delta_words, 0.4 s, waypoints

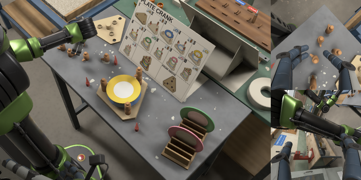R -189 599 203, -76 32 57, 51 83 21, 126, tips 0 -75 146, 12 74 147, -12 74 147. L -274 1079 947, -38 92 6, 9 -3 100, 38, tips 0 28 146, 12 -27 146, -12 -27 146. Base. Camera 2019, 0 84 55, 100 0 0

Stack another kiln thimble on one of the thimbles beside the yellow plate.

R right 0 tipaway 0 L left 44 down 15 away 24 tipnear 1 cw 4 tipleft 8 open 1t500500500m500500500 B500500500
